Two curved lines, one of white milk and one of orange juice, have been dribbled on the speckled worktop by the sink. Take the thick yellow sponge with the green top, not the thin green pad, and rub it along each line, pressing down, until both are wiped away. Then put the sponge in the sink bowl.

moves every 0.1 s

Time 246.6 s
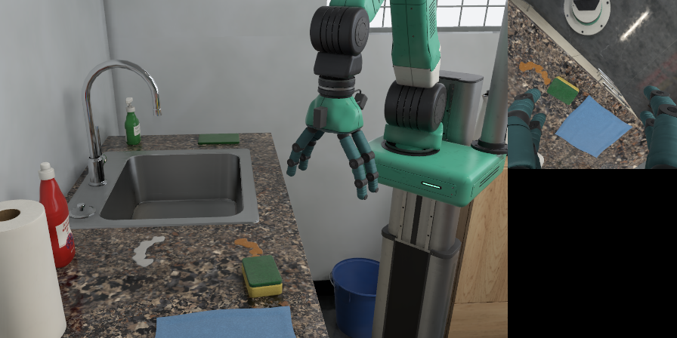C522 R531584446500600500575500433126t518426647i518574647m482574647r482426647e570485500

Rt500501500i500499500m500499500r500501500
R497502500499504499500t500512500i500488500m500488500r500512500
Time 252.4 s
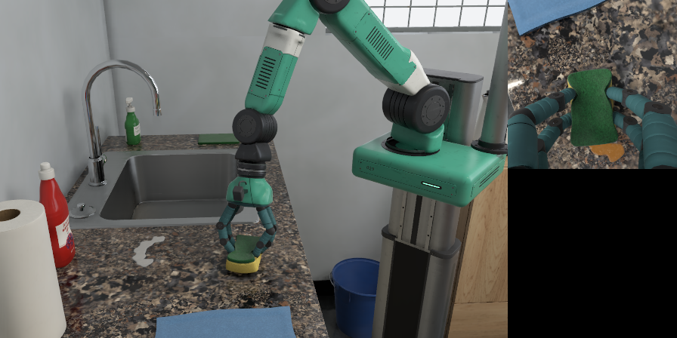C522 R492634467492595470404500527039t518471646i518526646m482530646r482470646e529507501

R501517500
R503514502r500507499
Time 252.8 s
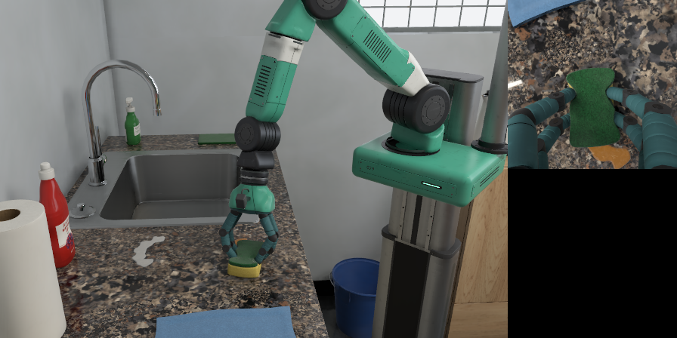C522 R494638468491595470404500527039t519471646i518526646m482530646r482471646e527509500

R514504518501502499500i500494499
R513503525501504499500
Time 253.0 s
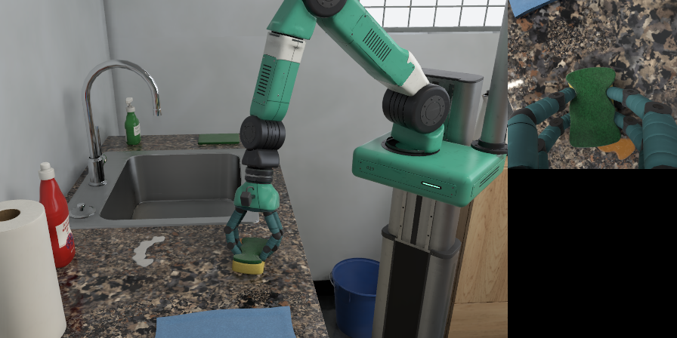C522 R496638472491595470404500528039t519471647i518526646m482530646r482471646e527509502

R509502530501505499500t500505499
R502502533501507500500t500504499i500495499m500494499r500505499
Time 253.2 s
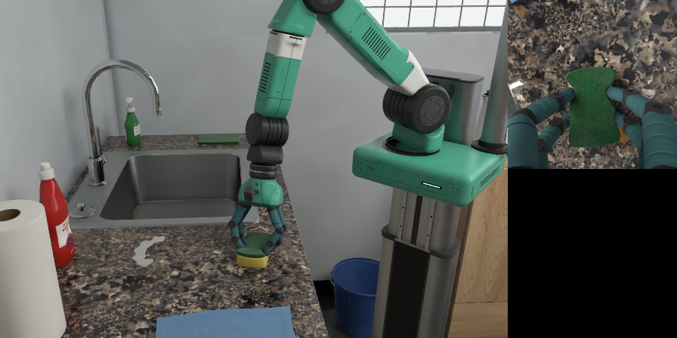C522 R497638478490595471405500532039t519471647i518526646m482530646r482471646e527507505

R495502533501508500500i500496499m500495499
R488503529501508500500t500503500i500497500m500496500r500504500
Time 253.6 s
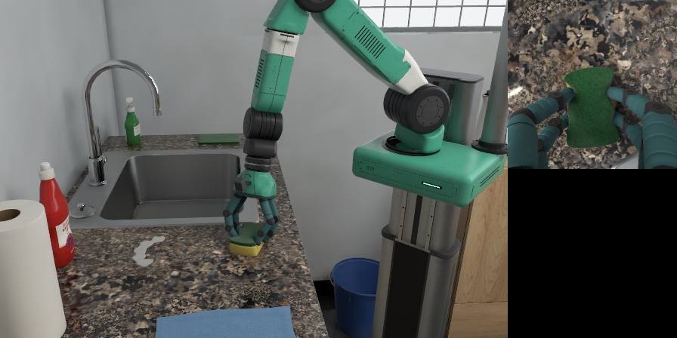C522 R492638489487595472410500543041t519470647i518527646m482530646r482469647e525507512

R477501510500505500500m500493499
R479496504500504500500
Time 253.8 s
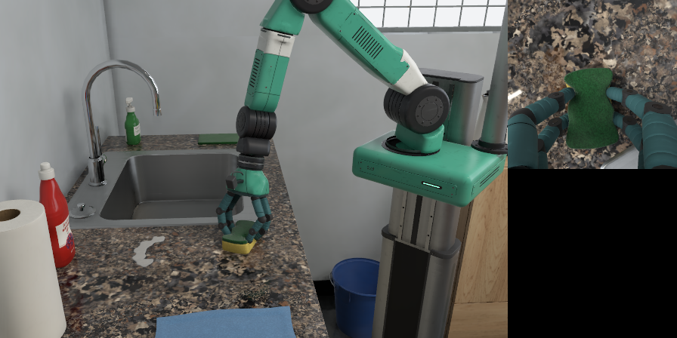C522 R488638491486595472411501545039t519470647i518526646m482529646r482469647e524508514

R480489499499505501500
R477481493497508501500m500495499
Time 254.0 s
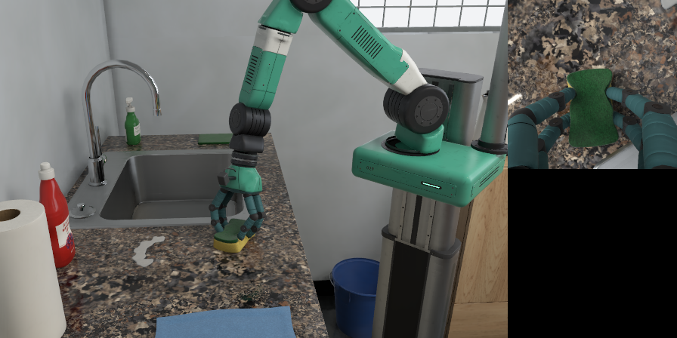C522 R484635490485595471413501549039t519471646i518526646m482530646r482470647e524507515

R473476487496511500500t500504499i500496499m500495499r500506499
R464481482497512500500i500497499m500496499r500505499
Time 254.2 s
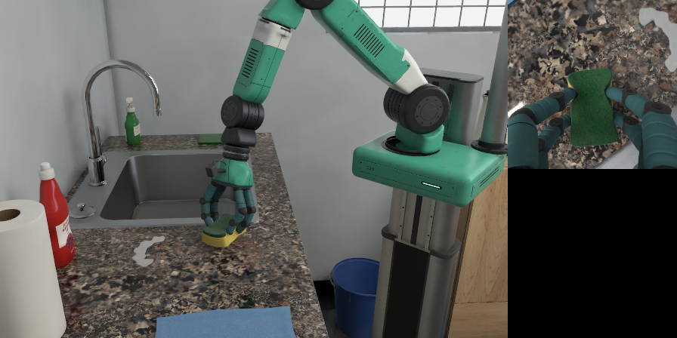C522 R478630487482594470417502556038t519472646i518526646m482530646r482470647e525506515

R457490477497512500500t500502500i500498500m500497500r500504499
R453497475498512499500i500498500
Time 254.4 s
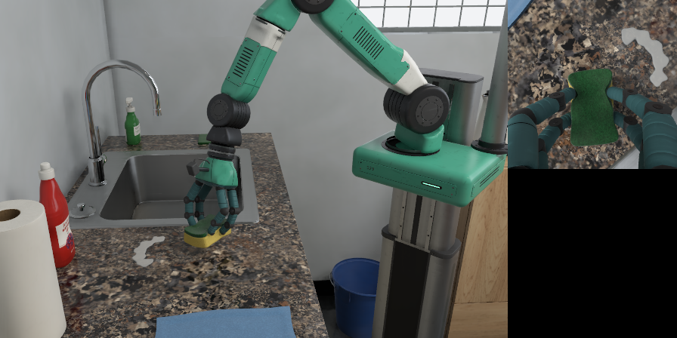C522 R468629482480593470422504563040t519471647i518527647m482531647r482469647e524508513

R452499475499512499500i500498500r500503500
R454501476501512500500m500496499r500504499
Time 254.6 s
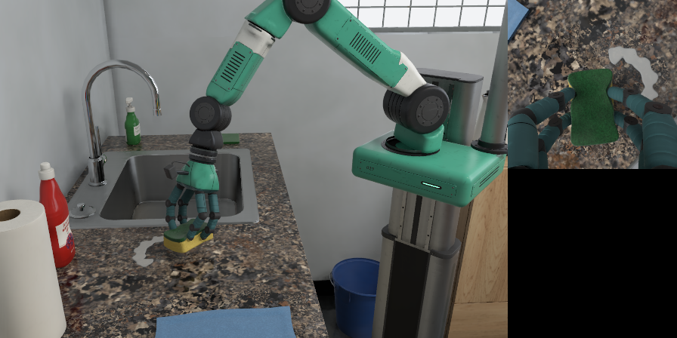C522 R458629477479594472427504569041t519471647i518528647m482532647r482469647e521512510

R459503478501512501500
R468506482501511501500m500495499
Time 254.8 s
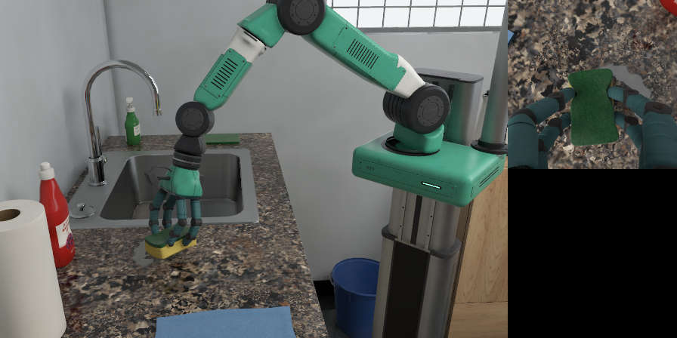C522 R450630473476594475433503575042t519470647i518528647m482532647r482468647e518517507

R477508488502509501500t500504499i500495499m500493499r500507499
R483512491502508500500t500505498i500493498m500491498r500509498
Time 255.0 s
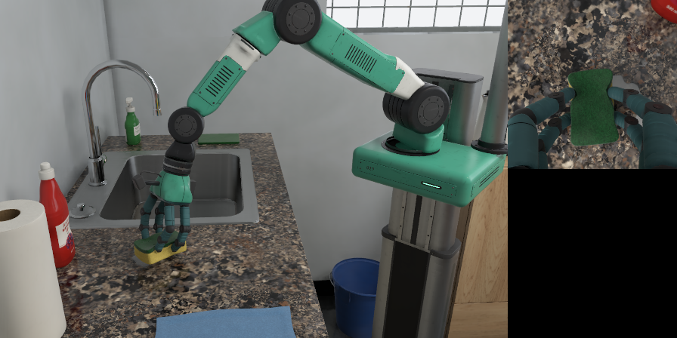C522 R446631471475594478438502578041t519471647i518528647m482532647r482469647e516521504

R486516492502508500500i500492498
R488518494502507499500t500505499i500493498
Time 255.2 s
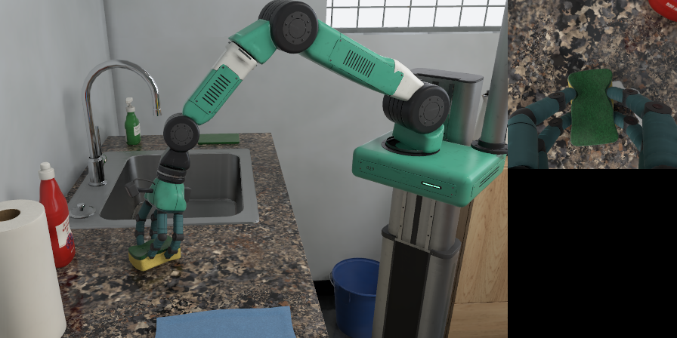C522 R443635469474595480443501582038t519472646i518526646m482531646r482470647e514526502

R488516497502507499500
R486510503502505500500m500492499
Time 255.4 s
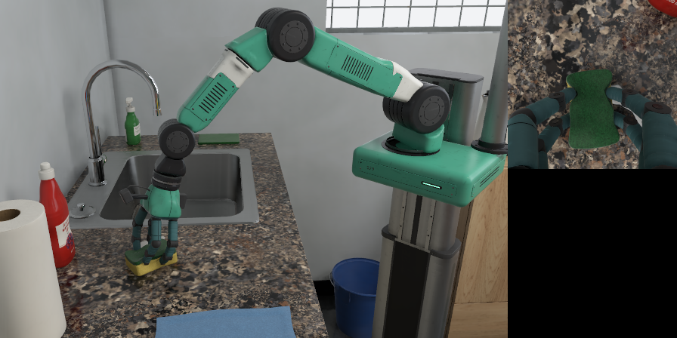C522 R441637469474595483446501584038t519472646i518525646m482530646r482470646e512529501

R483506509501504500500m500493499
R481504517500504500500
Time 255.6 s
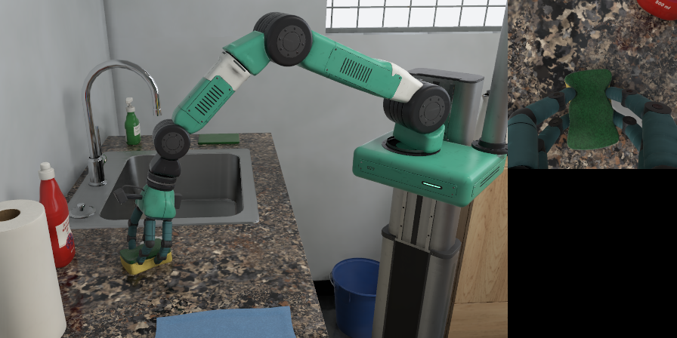C522 R437638471474595484449500586038t519471646i518525646m482529646r482470646e511532501

R482504525500505500500t500504499i500496499m500495499r500506499
R489503531500505500500i500497500m500496500
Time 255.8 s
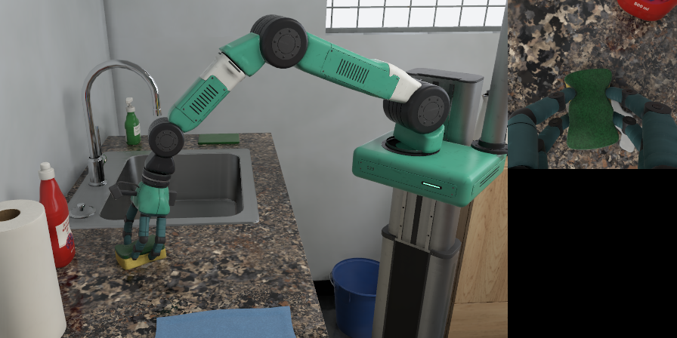C522 R434638476473595485452500588038t519471646i518525646m482529646r482470646e509533504

R496503533501505500500t500503500r500505500
R504503533501505500500t500505499i500496499m500495499r500507499
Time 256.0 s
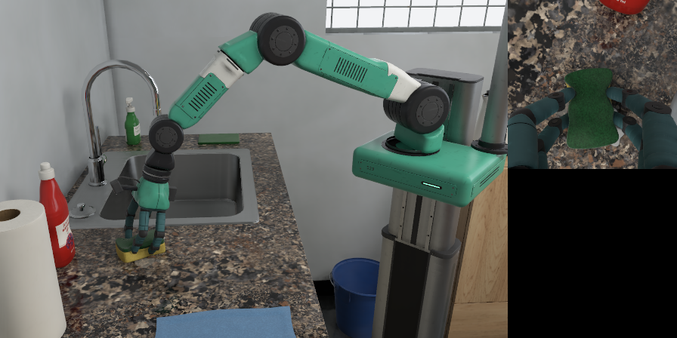C522 R433638483472595486455500589040t519470647i518526646m482529646r482469647e508532507

R510503532500505500500i500494499m500493499r500509499
R517503528500504500500t500506499
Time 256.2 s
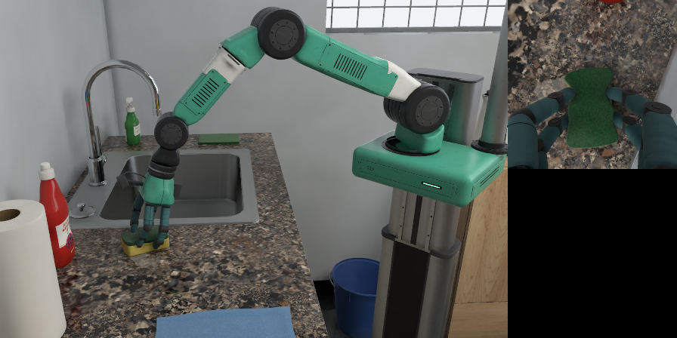C522 R436638489471595486458500591039t519471646i518526646m482529646r482469647e509530510

R520503523
R522501516501501499500m500494499
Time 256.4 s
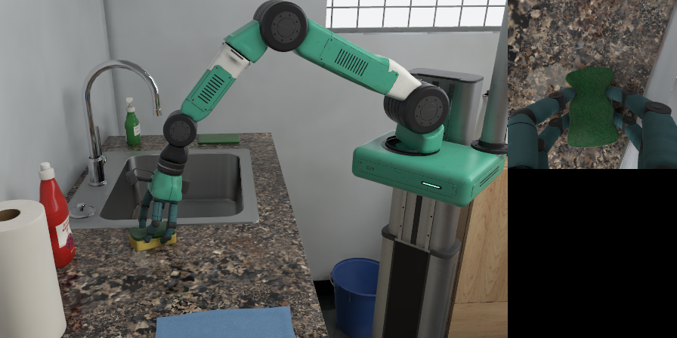C522 R439638493471595487459500591038t519471646i518526646m482529646r482470647e510526512

R520497513501502500500t499504499i500496499m500495499r500507499
R513484513500504502500i500497499m500496499r500505499
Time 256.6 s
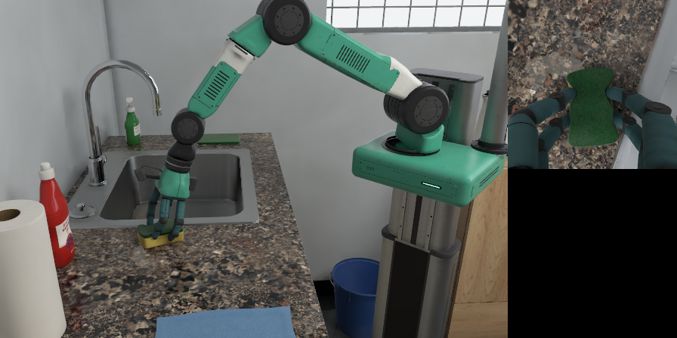C522 R443637495470595488461499592038t519472646i518526646m482529646r482470647e512523514

R507472515500506503500t500503500i500498500m500497500r500504499
R503468519499508503500t500502500m500497500
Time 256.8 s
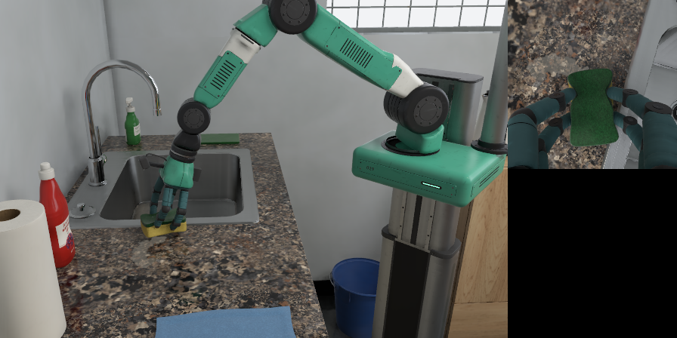C522 R444630498467594489465499594040t518471647i518527647m482531647r482470647e515518515

R503475521500508503500i500498500m500497500r500504499
R501486516500506502500r500504499
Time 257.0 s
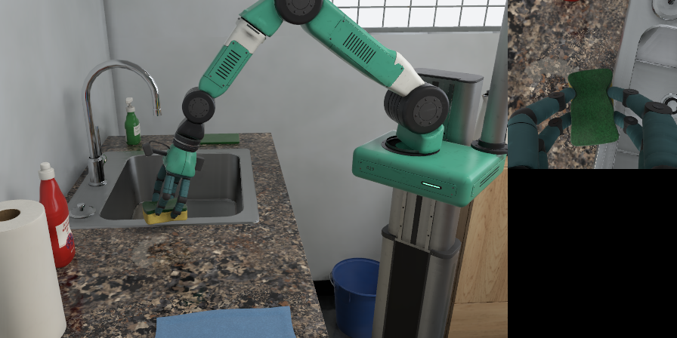C522 R444625503464593491471498596041t518471647i518528647m482532647r482469647e518513518

Rt500502499
Ri500497499m500496499r500504499
